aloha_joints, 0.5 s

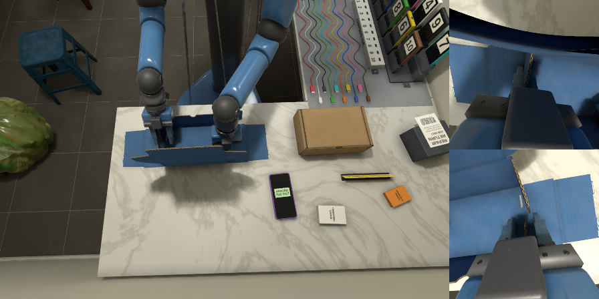R joints -16 -8 102 0 -62 1, 491 -99 30, 53 15 -84, 27 -96 0, 42. L joints -16 1 96 -7 -86 30, 479 130 18, 23 6 -97, 25 -97 0, 7. Torso joints 727. Base. Camera 741 185 857, -30 -7 -95, -21 98 -1
[-0.275, 0.021, 1.678, -0.118, -1.495, 0.521, 0.07, -0.278, -0.132, 1.783, -0.004, -1.075, 0.009, 0.44, 0.727, 0.000, 0.000, 0.000]

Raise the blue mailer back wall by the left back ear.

[-0.273, 0.030, 1.636, -0.119, -1.461, 0.519, 0.06, -0.277, -0.030, 1.653, -0.003, -1.047, 0.008, 0.44, 0.727, 0.000, 0.000, 0.000]
